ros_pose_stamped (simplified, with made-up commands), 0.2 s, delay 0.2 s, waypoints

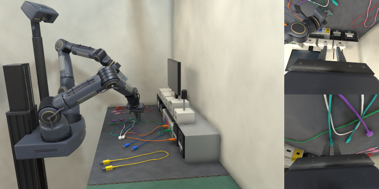R 520 144 28, 19 46 -87, -92 39 0, 11. L 446 179 291, 70 0 -71, 0 100 0, 30. Base. Camera 447 -1372 521, 7 97 -22, 100 -8 -4
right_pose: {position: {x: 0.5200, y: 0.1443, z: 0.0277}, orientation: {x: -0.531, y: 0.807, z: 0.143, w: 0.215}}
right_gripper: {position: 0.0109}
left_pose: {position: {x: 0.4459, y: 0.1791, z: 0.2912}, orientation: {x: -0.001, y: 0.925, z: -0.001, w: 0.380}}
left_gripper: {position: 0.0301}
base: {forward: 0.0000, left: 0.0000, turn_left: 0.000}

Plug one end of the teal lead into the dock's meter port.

right_pose: {position: {x: 0.5442, y: 0.0757, z: 0.0693}, orientation: {x: -0.434, y: 0.862, z: 0.119, w: 0.234}}
right_gripper: {position: 0.0000}
left_pose: {position: {x: 0.4452, y: 0.1783, z: 0.2916}, orientation: {x: -0.001, y: 0.925, z: -0.001, w: 0.380}}
base: {forward: 0.0006, left: 0.0001, turn_left: 0.000}
